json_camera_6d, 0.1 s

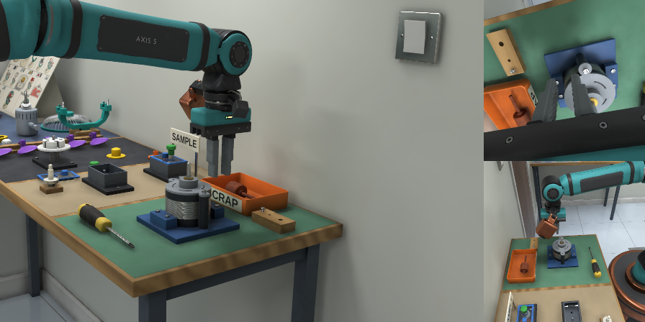R -43 16 1190, -4 97 25, -78 12 -61, 20. Camera 442, 4 -97 -25
{"arm": {"position": [-0.043, 0.016, 1.190], "rotation": [0.622, 0.219, -0.752, -0.782, 0.124, -0.611], "gripper": 0.020}}

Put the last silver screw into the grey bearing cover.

{"arm": {"position": [0.006, 0.041, 1.235], "rotation": [0.622, 0.218, -0.752, -0.782, 0.123, -0.611], "gripper": 0.020}}
